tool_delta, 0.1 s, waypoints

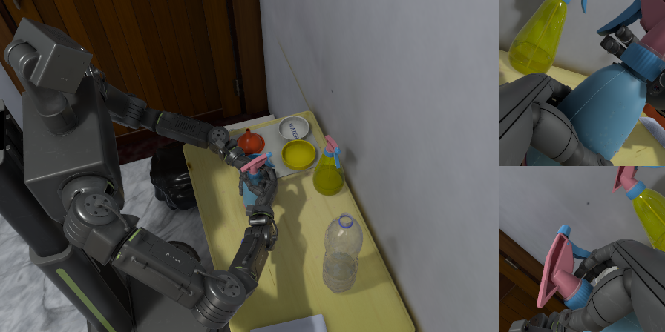R -88 1217 854, -54 -1 84, 84 -3 54, 39, tips 13 13 105, 19 64 105, 5 65 105, -8 33 55, -18 33 50. L -88 1307 852, 8 26 -96, -100 0 -8, 71, tips 14 4 104, 18 -82 106, 4 -78 105, -10 -80 102, -23 -78 91. Base. Camera 2083, -7 81 58, 100 8 0

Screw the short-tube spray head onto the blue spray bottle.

R499499498521499500501t500499500i500503500m500500500r500500500l500500500 L500501501492500503486t498469500i500512502m500508499r499505501l500500500 B500500500
